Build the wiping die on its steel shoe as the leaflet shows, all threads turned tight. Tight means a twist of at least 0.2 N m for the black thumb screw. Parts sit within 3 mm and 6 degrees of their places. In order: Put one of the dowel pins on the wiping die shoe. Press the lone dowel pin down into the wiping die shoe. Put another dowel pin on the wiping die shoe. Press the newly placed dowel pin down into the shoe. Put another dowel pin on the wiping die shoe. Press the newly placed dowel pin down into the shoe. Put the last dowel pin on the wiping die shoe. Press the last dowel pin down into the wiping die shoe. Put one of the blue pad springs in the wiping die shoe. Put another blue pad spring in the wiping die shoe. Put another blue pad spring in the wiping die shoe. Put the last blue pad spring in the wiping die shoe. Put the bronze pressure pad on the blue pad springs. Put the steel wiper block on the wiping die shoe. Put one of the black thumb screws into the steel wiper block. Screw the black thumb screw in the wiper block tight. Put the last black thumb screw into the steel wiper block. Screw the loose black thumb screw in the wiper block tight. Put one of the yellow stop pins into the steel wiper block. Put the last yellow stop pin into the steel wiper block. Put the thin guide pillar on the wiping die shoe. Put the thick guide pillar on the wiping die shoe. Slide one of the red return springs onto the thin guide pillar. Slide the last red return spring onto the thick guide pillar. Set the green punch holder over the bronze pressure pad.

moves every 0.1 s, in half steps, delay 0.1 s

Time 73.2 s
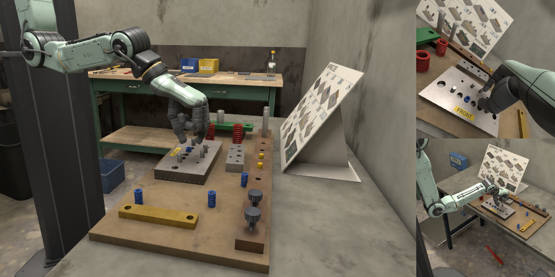C520 R493559410506600499597494478010t519535648i521577650m508552588r487548579e385509456

R528510403
R528510403
R526510404
R526510404
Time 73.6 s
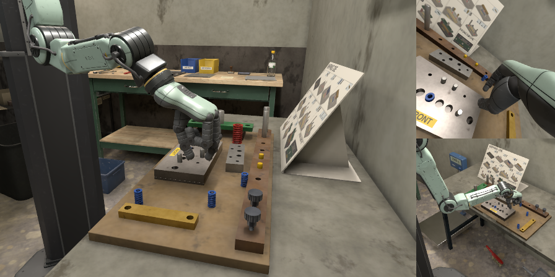C520 R499561389506600499597494478011t519535648i521578650m508553589r487548579e398505444

R527510406
R523508421
R517506441
R508502470
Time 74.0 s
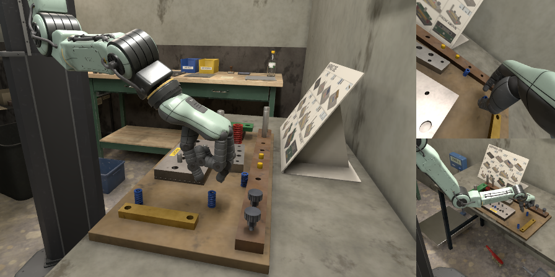C520 R505564367505600500597495478011t519535648i521578650m508553589r487548579e411497427

hold
hold
hold
R500514500
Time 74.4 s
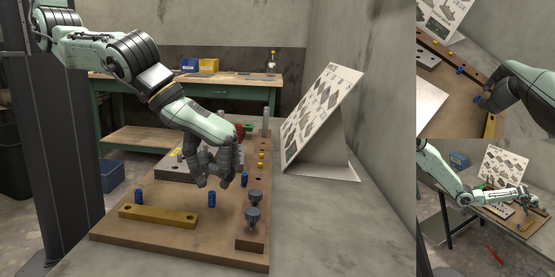C520 R506564365506600499597494478011t519535648i521578650m508553589r487548579e411497427

R500526500t500501500
R500528500t500504500i500496500
R498524501
R498514501t500504500i500496500
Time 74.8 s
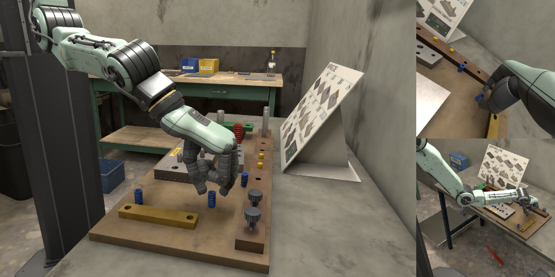C520 R506568365506600499597494478010t519536648i521577650m508553589r487548579e412496426

Rt500503500i500496500
Rt500503500i500496500
Rt500503500i500496500
Rt500501500i500499500
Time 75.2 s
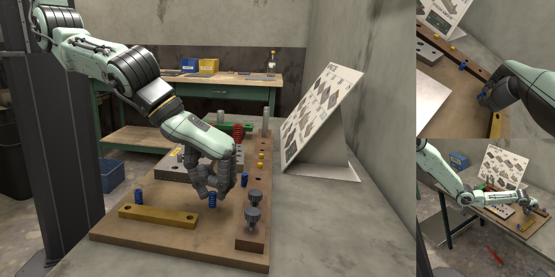C520 R506570365506600499597494478004t519540649i521573650m508553589r487548579e412496426

Rt501504499i501496499m500500499r500500499
Rt501508497i501492497m500500496r500500496
R500502500t501509497i501491497
Rt501510497i501490497m500500496r500500496
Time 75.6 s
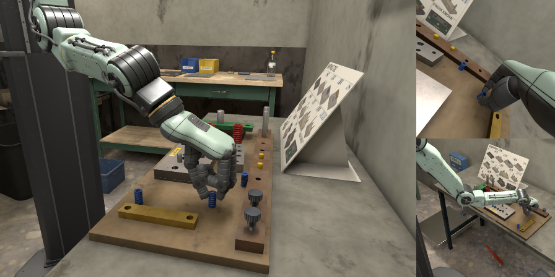C520 R506570365506600499597494478002t519541648i521571650m508553587r487548577e412496426

R500496500m500500496r500500497
R500492504m500500496r500500497
R496478520m500500496r500501497
R491464542m500500496r500501497
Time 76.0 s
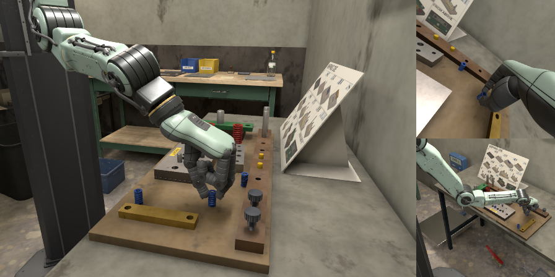C520 R506570365506600499597494478002t519541648i521570650m508553583r487548573e412497426

R484464571
R477472592i501492497m500500497r500501497
R475476599t502510497m500500497
R478478600
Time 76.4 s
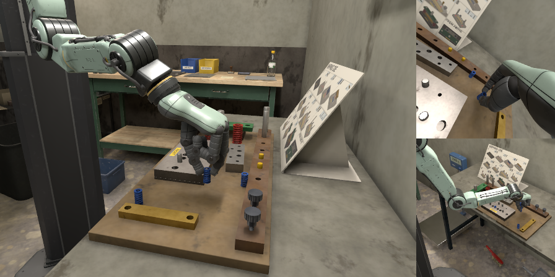C520 R502562379506600498597494478002t519541648i521570650m508553579r487550570e403503438

R476480601m500501498r500502498
R476478601
R476478601
R477480603
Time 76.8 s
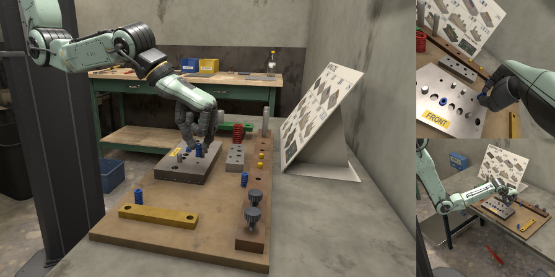C520 R497557402506600498597494478002t519542648i521571650m508554576r487552567e391508451

R478490600
R480504591
R487530557
R496548520
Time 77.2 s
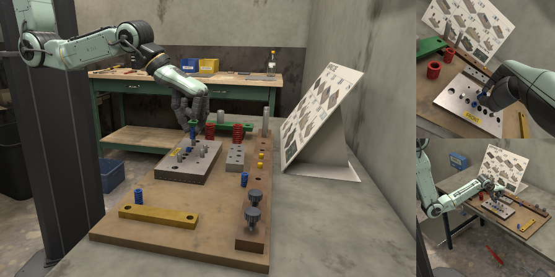C520 R492555423506600498597494478002t519542648i521571650m508554576r487552567e379509459

R501536502502500499500t503509498
hold
hold
hold
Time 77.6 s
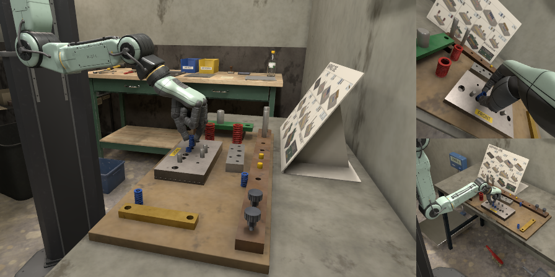C520 R492562426506600499597494478002t520542648i521571650m508554576r487552567e378509460

R500500500
hold
R500504500
R498508501499500503500
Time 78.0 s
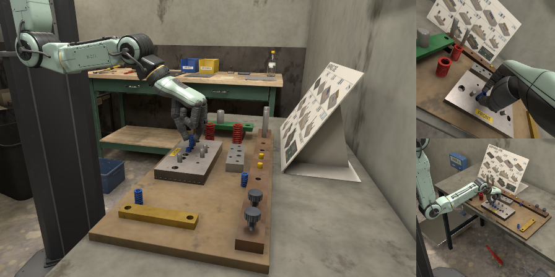C520 R492562426506600499597494478002t520541648i521571650m508554576r487552567e378509460

R498510501
R500512500499500503500
R500510500
R500504500
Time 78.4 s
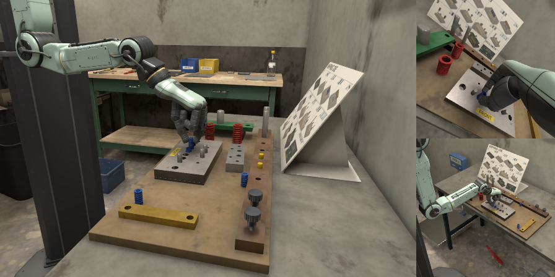C520 R491565426504600498597496478002t520541648i521571650m508554576r487552567e378509460

hold
hold
R500506500
R500510500t501507498i501494498
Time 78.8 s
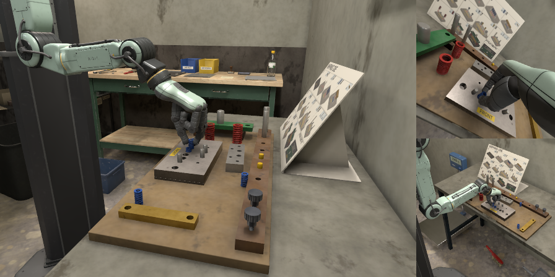C520 R491565426504600498597496478002t520542648i521571650m508554576r487552567e378509460

Rt500502499i500498499
R500502500t500499500i500501500
hold
Rt500499500i500501500
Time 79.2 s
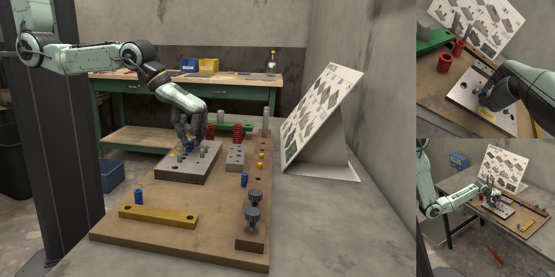C520 R491566426504600498597496478004t519540648i521572650m508554576r487552567e378509460

Ri500501500
Rt500497500i499503500
hold
Rt500497500m500498504r500498505
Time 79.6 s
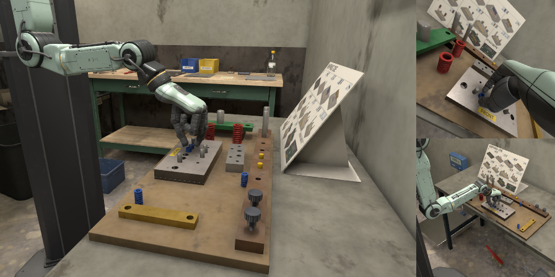C520 R491566426504600498597496478007t519538648i521574650m508554576r487552567e378509460

Ri500501500m500499504r500497507
R500498500i500501500m500499509r500497509
R500490500m500500505r500499507
R498480496m500497505r500499505
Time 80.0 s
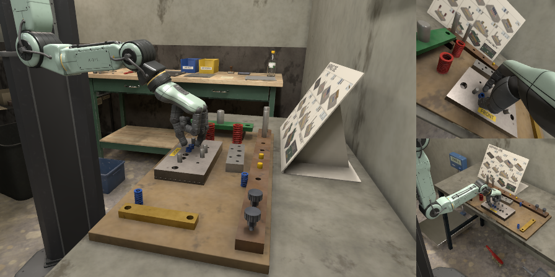C520 R491566426504600498597496478009t519536648i521576650m509552582r487549575e378509460

R490468474m499499504r500500503
R481462445t500498500i499501500r500500502
R471478419
R465498401500500500500i500501500m500501502
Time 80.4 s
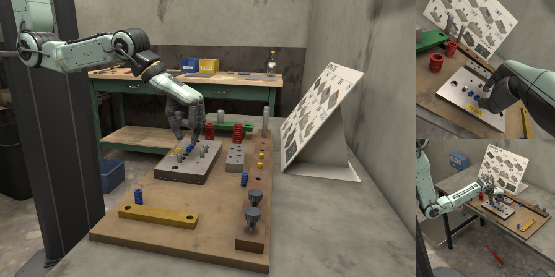C520 R488559418504600498597495478010t519535648i521577650m508551587r487548579e379509460

R463508396m500501502
R462512394499500498500m500501502
R463512396
R464512398
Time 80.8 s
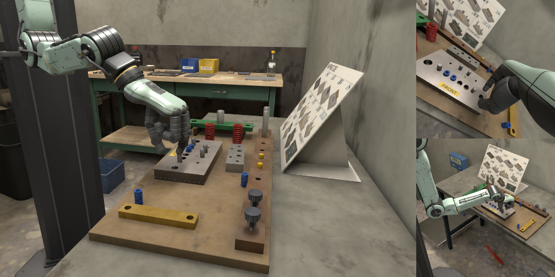C520 R480561395506600499597494478012t519535648i521578650m508552589r487549580e382509456

R465510395
R464510398500500500500
R469508413
R476506434
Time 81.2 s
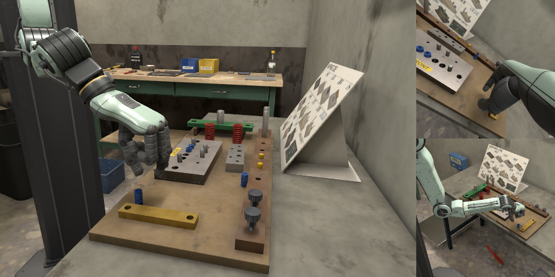C520 R472563372506600499597494478012t519535648i521578650m508552589r487549580e388507446

R488502464
hold
hold
R501500502
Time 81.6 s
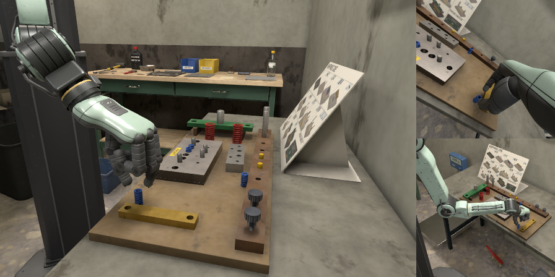C520 R470564366506600499597494478012t519535648i521578650m508552589r487549580e390506440

R500502500
R500514500
R500524500t501501500i500499500
R498528501t500504500i500496500
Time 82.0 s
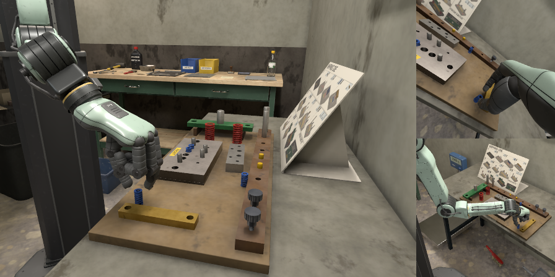C520 R470566365506600499597494478012t519535648i521578650m508552589r487549580e390506440

R498524501
R500516500i500496500
R500504500t500503500i500496500
Rt500503500i500496500
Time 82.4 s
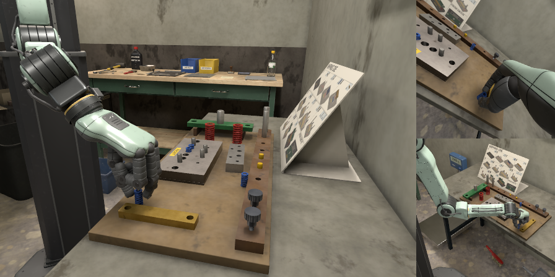C520 R470570365506600499597494478005t519539648i521573650m508552589r487549580e390506440

Rt500503500i500495500
Rt500499500i500499500
Rt501503499i501496498m500500499r500500499
Rt501508498i501493497m500500496r500500496
